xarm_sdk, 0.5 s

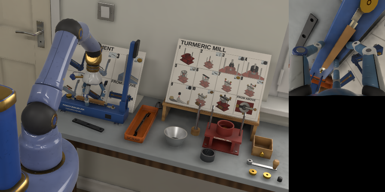R 582 69 66, -8 0 -100, 100 4 -8, 63, tips 0 -43 147, 32 17 146, -35 18 146. Base. Camera -833 -613 947, 84 25 -47, 33 -94 9
arm.set_servo_cartesian([581.9, 68.7, 66.3, -175.5, -0.1, 92.6])
arm.set_gripper_position(377)
arm.move_thumb(0.0, -43.4, 146.8)
arm.move_index(31.9, 17.0, 146.4)
arm.move_middle(-34.6, 18.0, 146.2)
base.move(0.0, 0.0, 0.0)

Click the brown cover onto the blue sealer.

arm.set_servo_cartesian([568.0, 68.5, 160.0, -186.6, -1.4, 92.7])
arm.set_gripper_position(427)
arm.move_thumb(0.0, -43.5, 146.8)
arm.move_index(37.1, 21.3, 147.3)
arm.move_middle(-38.0, 21.7, 147.1)
base.move(0.1, 0.0, 0.0)
